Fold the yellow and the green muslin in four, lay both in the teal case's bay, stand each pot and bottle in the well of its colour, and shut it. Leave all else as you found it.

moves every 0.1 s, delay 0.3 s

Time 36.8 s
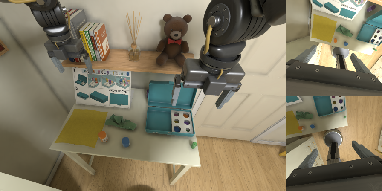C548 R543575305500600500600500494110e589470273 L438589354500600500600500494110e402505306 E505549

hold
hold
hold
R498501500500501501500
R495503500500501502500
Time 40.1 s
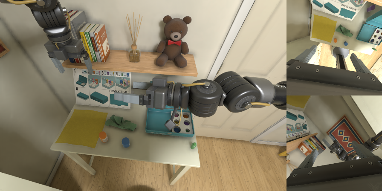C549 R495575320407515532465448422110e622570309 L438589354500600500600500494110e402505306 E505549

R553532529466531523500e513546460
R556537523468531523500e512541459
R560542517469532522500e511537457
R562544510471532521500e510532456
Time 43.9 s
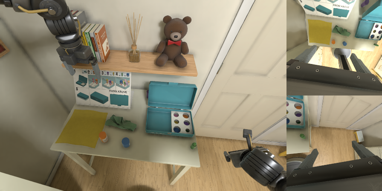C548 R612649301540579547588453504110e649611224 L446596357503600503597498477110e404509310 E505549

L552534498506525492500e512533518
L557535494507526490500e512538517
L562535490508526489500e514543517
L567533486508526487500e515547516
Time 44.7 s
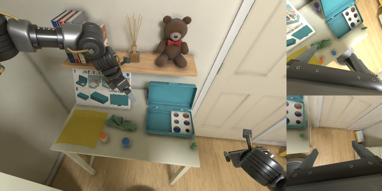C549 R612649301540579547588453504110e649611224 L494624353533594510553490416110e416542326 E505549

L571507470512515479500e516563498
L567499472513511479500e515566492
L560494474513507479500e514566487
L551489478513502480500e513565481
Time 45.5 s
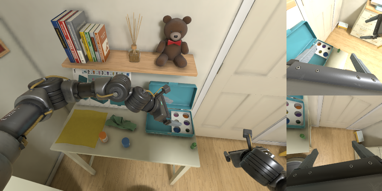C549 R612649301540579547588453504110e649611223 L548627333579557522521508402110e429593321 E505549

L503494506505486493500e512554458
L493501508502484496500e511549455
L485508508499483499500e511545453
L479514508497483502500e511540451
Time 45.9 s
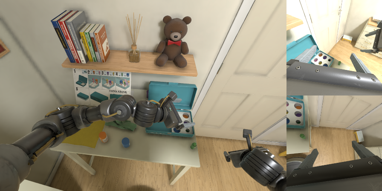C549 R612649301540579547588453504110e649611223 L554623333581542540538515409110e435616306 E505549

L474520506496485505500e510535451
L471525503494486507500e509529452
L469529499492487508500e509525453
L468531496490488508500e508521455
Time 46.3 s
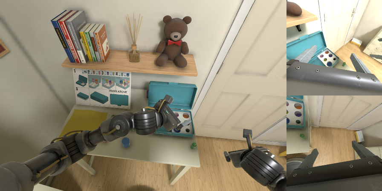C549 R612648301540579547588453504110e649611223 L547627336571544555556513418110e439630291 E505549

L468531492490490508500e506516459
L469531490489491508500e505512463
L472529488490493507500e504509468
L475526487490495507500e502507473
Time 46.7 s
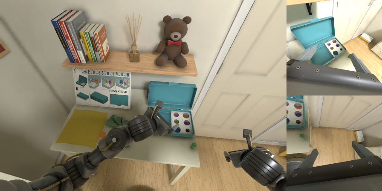C549 R612649301540579547588453504110e649611223 L534639335555559560568510428110e443641271 E505549

L478522486491496506500e502505478
L481518488492496505500e501503482
L485515489494497504500
L490511491496499503500
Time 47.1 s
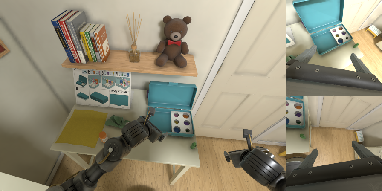C548 R612649301540579547588453504110e649611224 L523651330543572554574506433110e446646256 E505549

L494507496497499502500
hold
L500500500500500500500
L500500500
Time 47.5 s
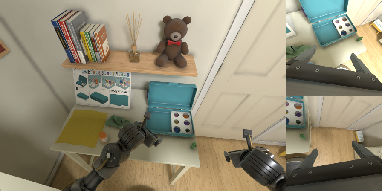C548 R612649301540579547588453504110e649611224 L517657325538578549575504435110e446647249 E505549

hold
hold
B500500503
B500500511
B500500520
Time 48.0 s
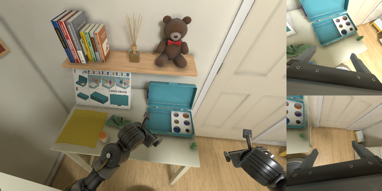C548 R612649301540579547588453504110e649611224 L517658325538579549576504435110e446647248 E505549

L499500500 B500500529
L498500500 B500500538
R498499501 B500500546
B500500553
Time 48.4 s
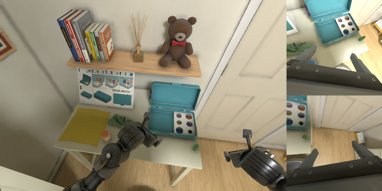C548 R612649301539579547588454504110e648611222 L517658325538579549576504435110e446647249 E505549

B500500559
B500500566
L499500501 B500500571
R499500500 B500500575
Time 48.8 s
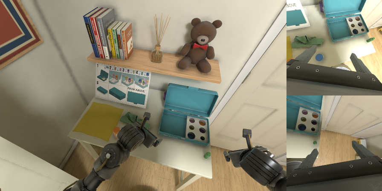C548 R612649301540579547588453504110e648612224 L517658325538579549576504435110e446647248 E505549

L499500500 B500500579
L499499500500499500500 B500500581
B500500583
R499500501 L499500500 B500500582
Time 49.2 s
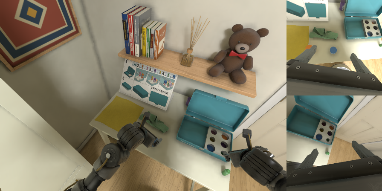C549 R612649301540579547588453504110e648612220 L517658325538579549576504435110e447647249 E505549

B500500582
L500500499 B500500580
B500500579
B500500575
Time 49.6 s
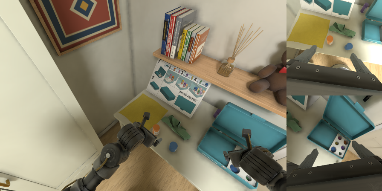C549 R612649301540579547588453504110e648612224 L517658325537579549576504435110e445647249 E505549

B500500570
R500500499 B500500564
B500500558
B500500551
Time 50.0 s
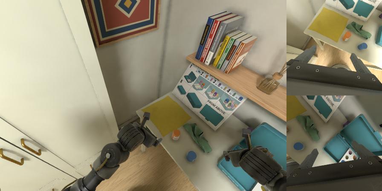C549 R612649301540579547588453504110e648612220 L517658325537579549576504435110e446647250 E505549

R501499499 B500500544
L501500500 B500500536
B500500527
B500500518
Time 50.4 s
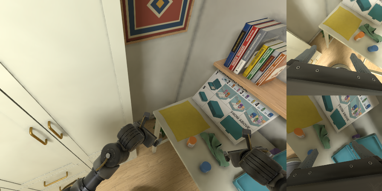C549 R612649301540579547588453504110e648612224 L517658325537579549576504435110e445647249 E505549

L500500500500501500500 B500500509
R501500499 L501500499 B503500499
B510500486
B519500472
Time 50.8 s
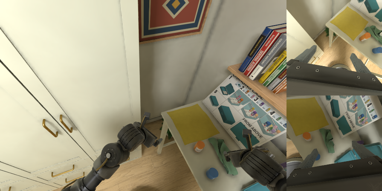C549 R612649301540579547588453504110e649612223 L517658325537579549576504435110e445647249 E505549

R501501502500501500500 L501501504 B528499459
L501501504 B537498447
B544498438
B549497433
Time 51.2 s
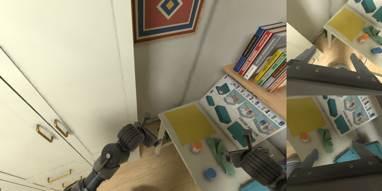C548 R612648301540579547588453503110e649612225 L517657325538579549576504435110e446647247 E505549

L502500500 B553496426
R501501500 B554496425
B554496427
B552497429
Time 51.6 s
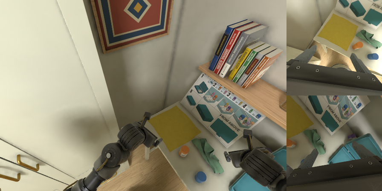C548 R612648300540579547588453503110e649611225 L518658325538579549576504435110e446647244 E505549

L500500499 B548497434
B542497441
B535498451
B526499464
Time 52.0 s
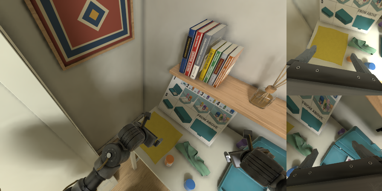C549 R612649300540579547588453503110e649611223 L518658325538579548576504435110e446647244 E505549

L499499498 B517499478
R498498498 B508499488
R498498499 L498499498 B501499490
L498499498 B499499479
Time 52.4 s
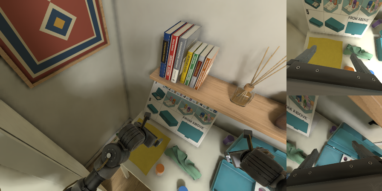C549 R612649300540579547589454503110e648611223 L517658325538579548576504435110e446647246 E505549

R500500498 L500499498 B500499461
L502499500 B500499447
R502501500 B500499437
B500499431
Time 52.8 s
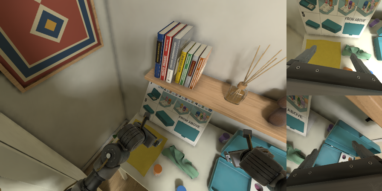C548 R613648301540579547588453503110e649612224 L518658325538579549575504435110e447647248 E505549

B500499429
B500499432
L500500499 B499499438
B499499448
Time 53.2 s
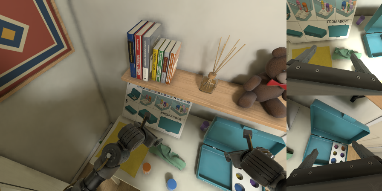C549 R612649300540579547588453503110e648611227 L517658325538579549576504435110e445647246 E505549

B500499461
L499500500 B500499478
R499500501 L498500501
R498500502
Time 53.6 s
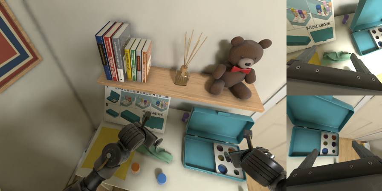C548 R612649300540579547588454503110e648611226 L518658325538579549576504435110e445647248 E505549

hold
hold
L500500500
hold
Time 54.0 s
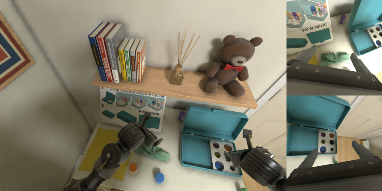C549 R612649301540579547588453503110e649611223 L517658325538579549576504435110e447647248 E505549

hold
hold
B500500500 E496505
E481522
E463541
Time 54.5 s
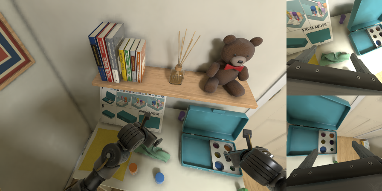C549 R612649301540579547588453503110e648612224 L517658325538579549576504435110e446647248 E505549

E456549
E466538
hold
hold
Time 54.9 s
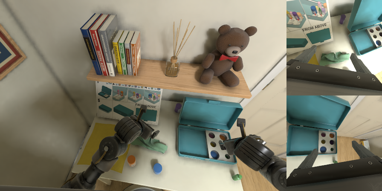C553 R607647308537579549588453508110e648610233 L511656326535579551579504439110e445645245 E501553

hold
hold
hold
hold
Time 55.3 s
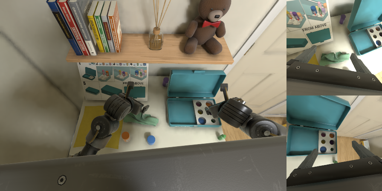C560 R598644320531579553587453518110e647607251 L500653328529579554586504449110e444642240 E494560

hold
Re493509491
Re485518482
Re480523478
Re478523479
Re475524480
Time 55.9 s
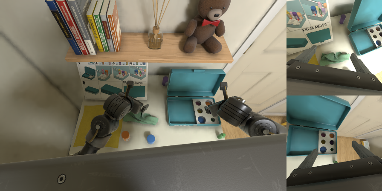C560 R597644320531579553587454518110e646609250 L500653328528579554586504449110e444642239 E494560

R499500501500500500460e473523482 L499500501500500501460
R492505504500500501460e476519493 L494500503502501504460
R483510509499500503460e480516506 L488501505505503507460
R476515513498499504500e480516514 L481502508507504511460
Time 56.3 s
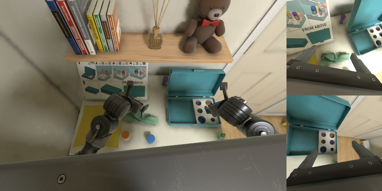C560 R597644321531579553587454519110e637618241 L500653328528579554586504449110e444642240 E494560

R471518515497499505470e477517515 L477502510508505515460
R467520515497498505500e474517515 L473502511509505517463
R466521514497498506500 L474502510508505517500
R466522509497497506500 L475502509507505517500
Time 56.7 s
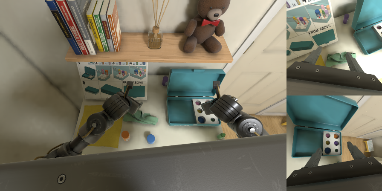C560 R588650325526582551589459520067e625628243 L493654331519577560581523446065e421636257 E494560

R466522503496495506500 L476501509507505517500
R468521491496491505500 L475501509507505517500
R471519479495488504500 L474504510507505517500
R473517471495486504500 L472514510505508515500
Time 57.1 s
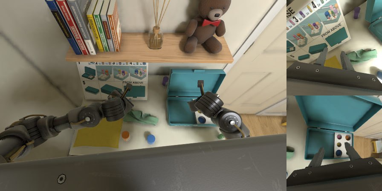C560 R574659329517586548591467526066e614634247 L482654335504573568568548445042e404616280 E494560

R475516469496486504500 L472524510501512512500
R475516469496487503500 L472536506497515507500
R473516470495487502500 L471542503493516503500
R471516471494488502500 L462534497489515503500e474474497
